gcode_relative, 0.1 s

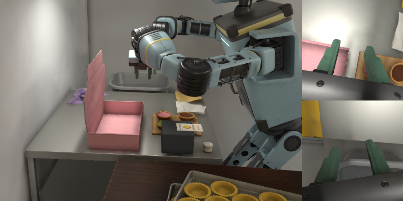R 424 -190 129, -3 1 -100, 96 28 -2, 43. L 499 83 182, 0 -50 -87, -100 2 -1, 41. Base. Camera 460 1450 580, 0 -94 -35, -100 -1 3

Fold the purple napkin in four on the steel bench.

T1 G91 G1 X10.1 Y-1.2 Z0.9 A0.0 B-0.6 C-3.5 S41.6
